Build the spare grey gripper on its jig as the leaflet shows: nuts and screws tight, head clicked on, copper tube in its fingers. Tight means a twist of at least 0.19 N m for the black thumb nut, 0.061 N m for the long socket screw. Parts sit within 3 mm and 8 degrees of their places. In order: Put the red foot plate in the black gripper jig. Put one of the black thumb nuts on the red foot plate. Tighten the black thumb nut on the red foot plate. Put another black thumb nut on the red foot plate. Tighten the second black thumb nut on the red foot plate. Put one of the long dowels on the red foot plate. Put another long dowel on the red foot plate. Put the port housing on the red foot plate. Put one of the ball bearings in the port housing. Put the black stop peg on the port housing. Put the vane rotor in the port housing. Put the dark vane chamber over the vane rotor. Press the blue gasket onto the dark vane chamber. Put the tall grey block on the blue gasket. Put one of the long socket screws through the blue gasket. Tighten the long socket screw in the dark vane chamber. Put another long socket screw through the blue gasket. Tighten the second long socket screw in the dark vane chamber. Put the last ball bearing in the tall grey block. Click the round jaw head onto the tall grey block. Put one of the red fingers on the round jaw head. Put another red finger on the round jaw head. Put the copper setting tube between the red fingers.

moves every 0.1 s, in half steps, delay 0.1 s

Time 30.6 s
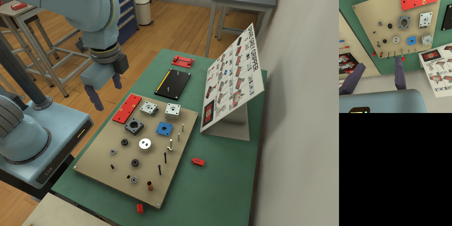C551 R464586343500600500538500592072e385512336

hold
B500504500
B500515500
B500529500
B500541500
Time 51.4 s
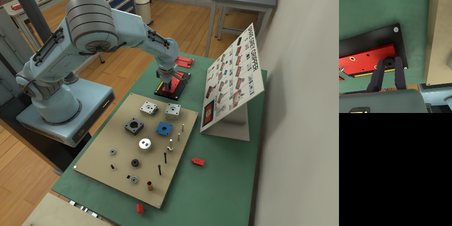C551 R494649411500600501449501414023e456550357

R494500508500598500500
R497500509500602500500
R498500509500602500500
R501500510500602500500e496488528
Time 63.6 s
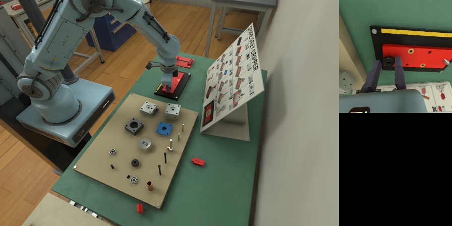C551 R496649417500600501500499600032e451539383

R488502495500402500500
R488502493500402500500
R489500493500398500500
R491500490500400500500
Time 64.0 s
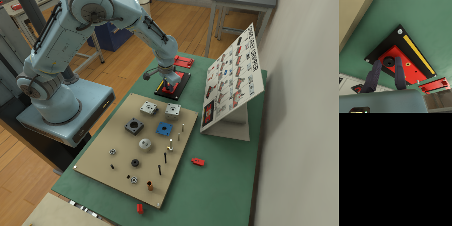C551 R493649416500600501431499572032e452541375

R492502488500398500500
R497502489500400500500
R498500488500398500500
R500500487500400500500e508518462
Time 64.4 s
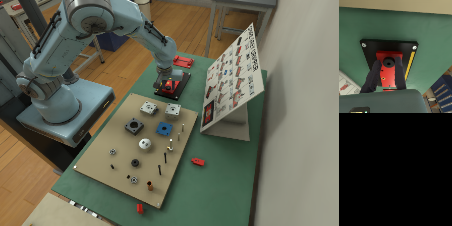C551 R492650413500600501400500502032e453543367

R503500489500404500500e508520464
R507502488500402500500e507520469
R508500491500404500500e507518473
R508500493500406500500
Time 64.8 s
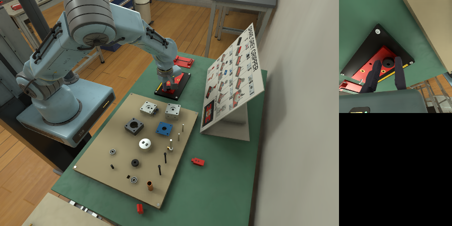C551 R493650410500600501426500433032e454547360

R511502497500404500500
R512500498500410500500
R506500500500446500500
R502500499500482500500
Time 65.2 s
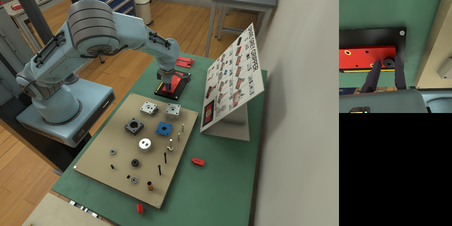C551 R495650410500600500483500401032e456551356

hold
hold
R500500500500500500468
hold
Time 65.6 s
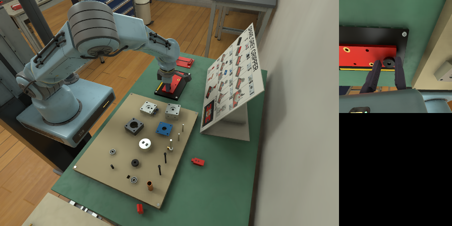C551 R495650410500600500486500401032e456552355

hold
hold
R499500498500508500500
R496500501500542500500
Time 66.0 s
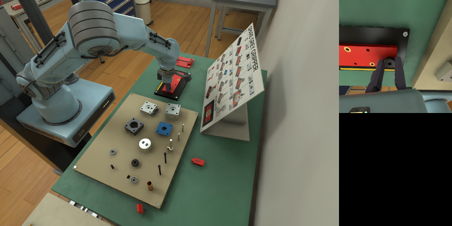C551 R495650410500600501486501401024e456552356

R492500502500578500500e495488510
R493500504500594500500e494486514
R493500504500596500500e494484521
R493500506500596500500e492482523
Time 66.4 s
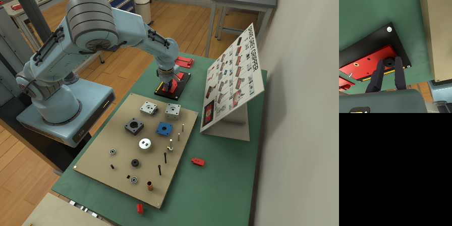C551 R494650411500600501434500425023e455549358

R496500507500600500500e493482527
R498498509500602500500
R500498508500600500500
R503498510498602501500
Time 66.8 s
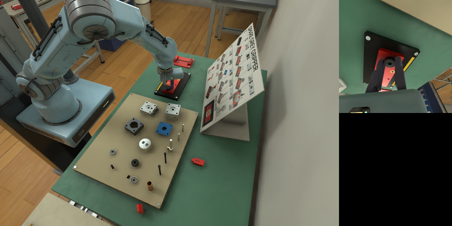C551 R493650413500600501400500491023e454546364

R505498509498602501500
R507498508500602500500e495488531
R508498506499600498500e494490529
R510498505500600500500
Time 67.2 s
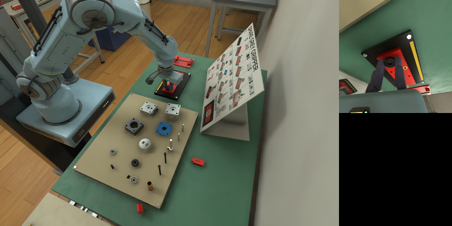C551 R493650415500600501423499564023e453542371

R511498503500602500500
R513496502500602500500
R513496500500602500500
R514496498499600498500
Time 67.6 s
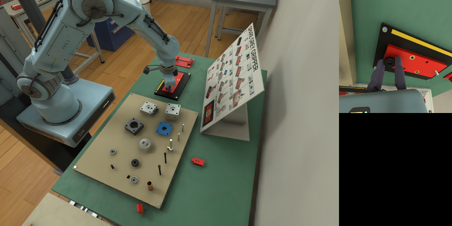C551 R495650416500600501490499599023e452540378

R513496496498602499500
R513496494498602501500
R512496492500600500500e495494525
R510496491499600498500e494494523
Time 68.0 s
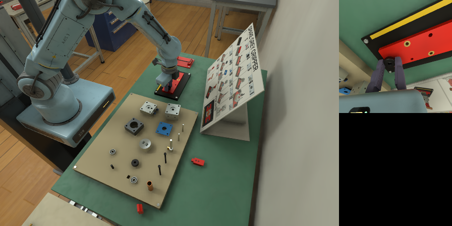C551 R497650415500600501562500578023e450539386

R509496489499600498500e492494528
R507496488500600500500
R505494488500600500500
R502494487500602500500
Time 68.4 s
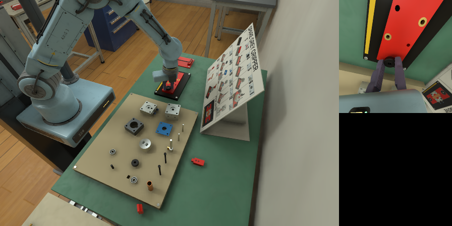C551 R498650413499600500599501513023e449538392

R500494487499602498500
R498494488499600498500
R499494490500598500500
R500494492500566500500
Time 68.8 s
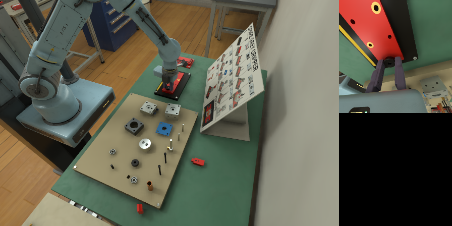C551 R498651411499600500580501440023e446537400

R501494496499528498515
R503494497499504498508
hold
hold
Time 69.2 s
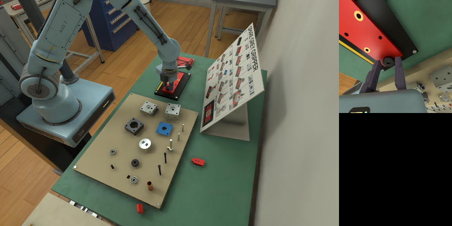C551 R498650410500600500565500424038e445537403

hold
hold
hold
R502500499
R503500497500498500500
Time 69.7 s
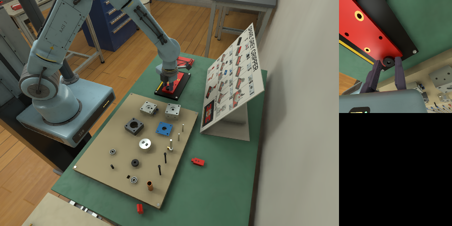C551 R498650411500600500566500425032e445537403

R506500500500466500500e508502477
R506500507500424500500
R507500508500404500500
R504500513500398500500
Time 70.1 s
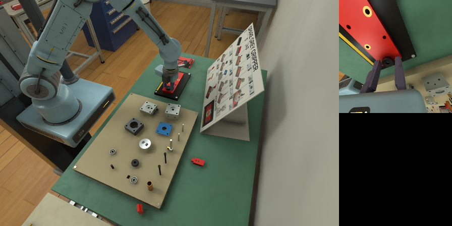C551 R499650411500600500584500446032e446537398

R502500514500398500500
R502502512498400501500
R497502511498400501500
R493502512500400500500
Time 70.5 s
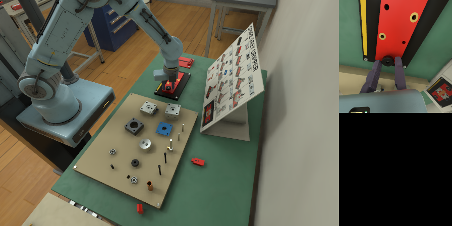C551 R499650414500600500598500521032e449538393

R491500511500400500500
R490500509500400500500e509506466
R490500507500398500500e508506464
R489500503500400500500e507506467
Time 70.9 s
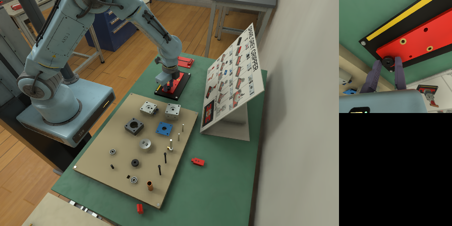C551 R498650416500600501556499583032e450539386

R486502502498400501500e505506469
R487502500498400501500
R489500497500400500500
R486500496500400500500
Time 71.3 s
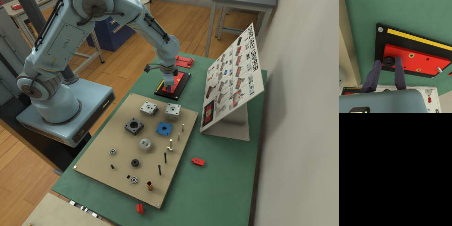C551 R495650416500600500481500598032e452540379

R488500493500400500500
R491500492500400500500
R493502490500400500500
R494502487500400500500e506516458
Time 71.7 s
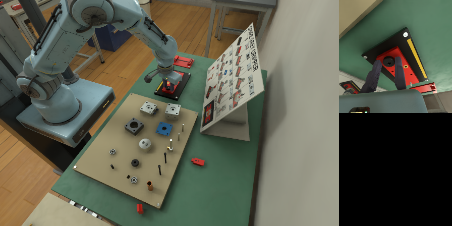C551 R493650415500600501418500557032e452542372

R498500486500400500500
R500500485500400500500
R501500489500402500500
R505502490500402500500
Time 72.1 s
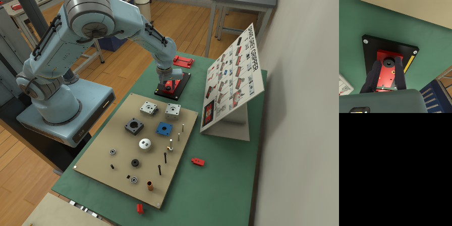C551 R492650412500600501401500484032e453545364

R507502489501404502500
R508500491501404502500
R509500495500402500500e509522474
R511500497500404500500e510522478
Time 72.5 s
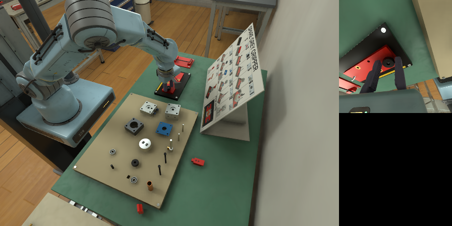C551 R493650410499600501439500421032e455549358

R510502499500426500500e508516485
R506500500500464500500
hold
hold
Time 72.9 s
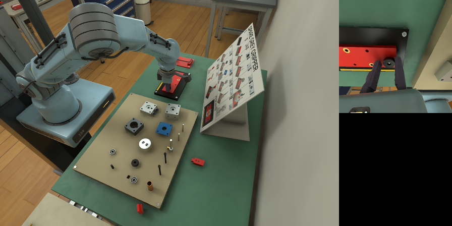C551 R495650410500600500486500401032e457552355

R498500501500500500500
R500500500500500500468
R500500500
hold
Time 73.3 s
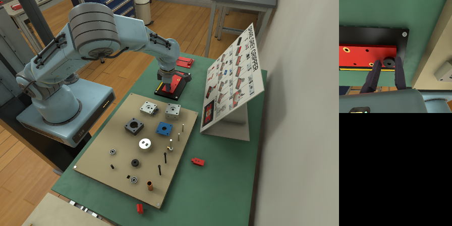C551 R495650410500600500486500401030e457552355

hold
hold
hold
R498500499500522500500
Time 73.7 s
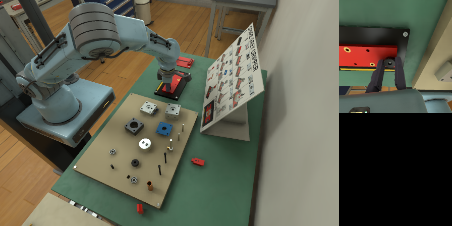C551 R495650410500600500486500401023e457552355

R494500500500560500500
R492500502500588500500
R491500505500598500500
R493500506500598500500e494484521
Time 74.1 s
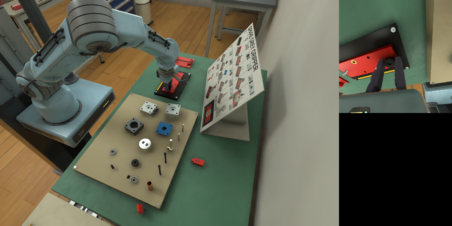C551 R494650411500600501441501419023e456550357

R494500508500596500500e496486520
R496500507500598500500e495484526
R498500509498600501500
R500498508498600501500
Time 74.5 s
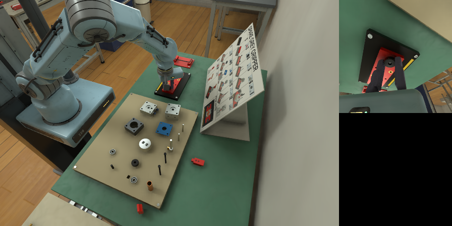C551 R493650412500600501402500480023e454546362

R503498510500602500500
R505498509500600500500e494488529
R507498508500602500500e495490531
R508498506500600500500e495490533
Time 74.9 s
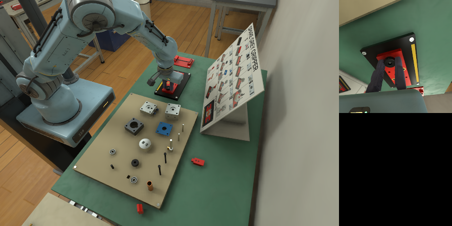C551 R493650415500600501416499555023e453543369

R510498505498600501500e496490535
R511498503498602501500
R513498502500602500500
R513498500499600498500
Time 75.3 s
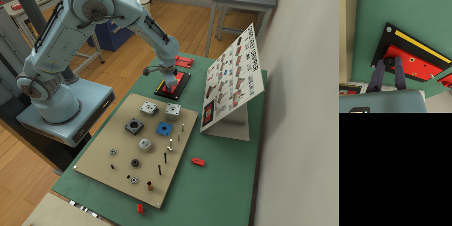C551 R495650416500600501479499598023e452541377

R513496496499600498500
R513496494500602500500
R512496492500600500500
R512496490500602500500e493494527
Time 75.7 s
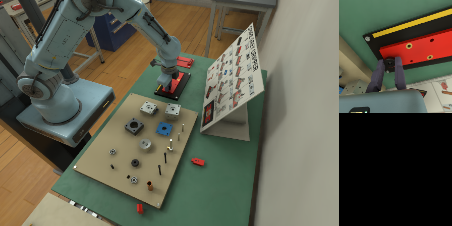C551 R497650416500600501553499585023e451539384

R510496491500600500500e493494525
R509496489498602501500e492494528
R507496488498602501500
R505496488499598498500
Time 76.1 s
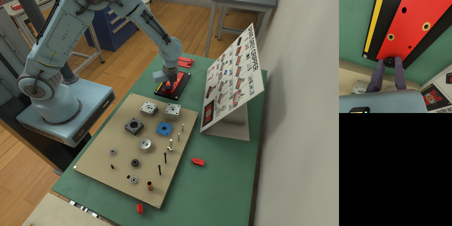C551 R498651414499600501597501523023e449538391

R502494487499600498500
R500494487500602500500
R498494488500602500500
R499494490500588500500
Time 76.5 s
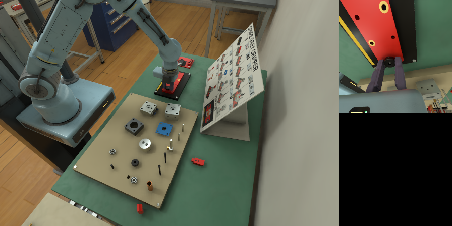C551 R498651412499600501586501449023e447537398

R500494494500550500500
R503494497499514498515
R503494497499502498509e498496492
hold
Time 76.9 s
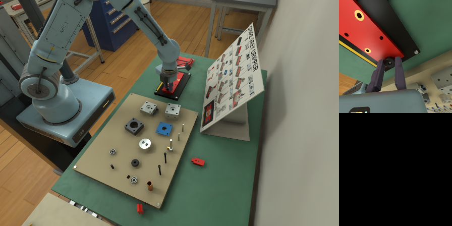C551 R498650411500600500565500424026e446537402

hold
hold
R501502498
R505500496500486500500
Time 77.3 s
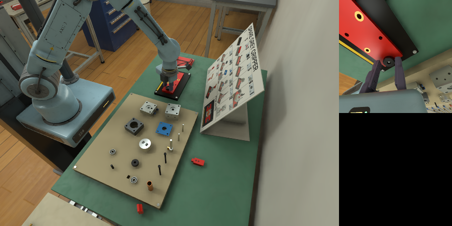C551 R498650410500600500565500424032e445537401

R507500502500448500500
R507500508500414500500
R505502511500402500500
R504500513498400501500
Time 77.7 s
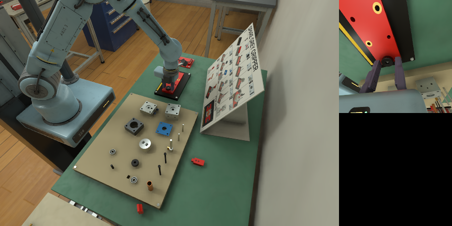C551 R499650411500600501592500462032e447537397

R502500514498400501500
R498502513500398500500
R495502512500398500500e510506464
R493500512498398501500
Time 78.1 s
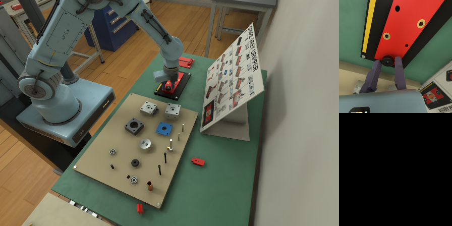C551 R499650414500600501593500538032e449538392

R492500509498402501500
R490500509500402500500
R489500505500400500500
R487502504500398500500
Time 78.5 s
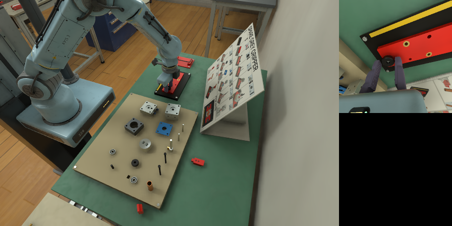C551 R497650416500600501541499591032e451539385

R486502502500398500500
R487500500500398500500e508508462
R486500496500400500500e507510460
R488502493498400501500e504510465
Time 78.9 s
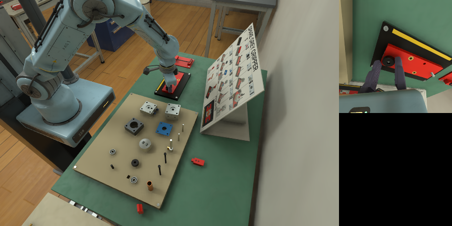C551 R495650416500600501464499593032e452541378

R489502493500402500500
R491500490500400500500
R494500487500398500500
R497500489500400500500
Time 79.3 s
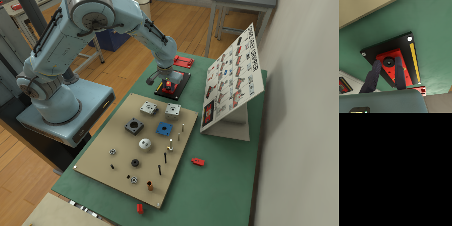C551 R492650414500600501409500542032e453543370

R498502488500400500500
R500500487500400500500
R502500487500400500500e508520464
R505502488500402500500e508522464
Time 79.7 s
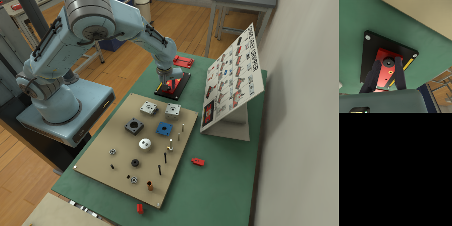C551 R492650412500600501406500467032e454546363

R507502489500404500500
R508500493500406500500
R511500497500408500500
R510500499500414500500
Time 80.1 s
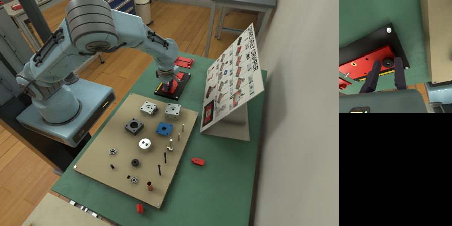C551 R494650410500600501452501412032e455550357

R506500500501444502500
R502500499500474500500
R502502499500492500500
hold
